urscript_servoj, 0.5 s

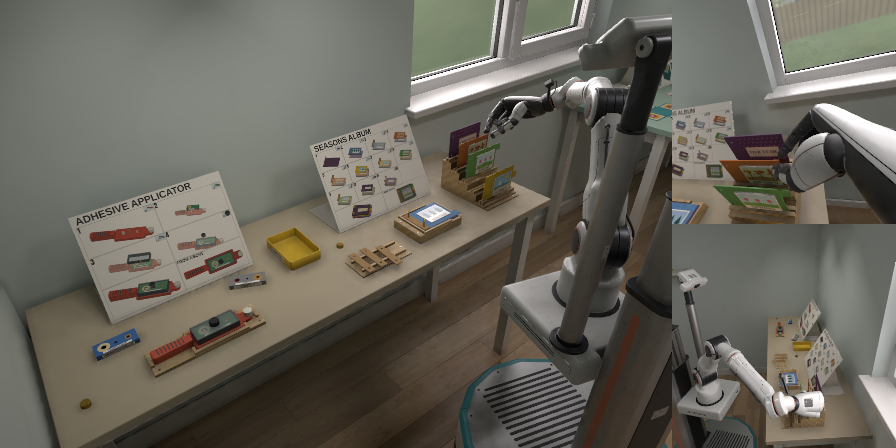R joints 31 33 75 38 89 -71, 713 -102 204, -5 75 -66, 99 14 8, 2, tips 21 50 176, 23 83 178, 9 62 106, -14 57 94, -30 55 84. Torso joints 378. Base. Camera -716 944 924, 80 -25 -54, -32 -95 -4
servoj([0.5467, 0.5762, 1.3134, 0.6682, 1.5532, -1.2362])
rq_move(251)
set_thumb([0.021, 0.050, 0.176])
set_index([0.023, 0.083, 0.178])
set_middle([0.009, 0.062, 0.106])
set_ring([-0.014, 0.057, 0.094])
set_little([-0.030, 0.055, 0.084])
set_torso([0.378])
set_base([0.000, 0.000, 0.0000])

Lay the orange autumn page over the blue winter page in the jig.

servoj([0.5280, 0.5623, 1.3640, 0.6978, 1.5093, -1.2457])
rq_move(252)
set_thumb([0.021, 0.049, 0.176])
set_index([0.023, 0.084, 0.178])
set_base([0.000, 0.000, -0.0001])
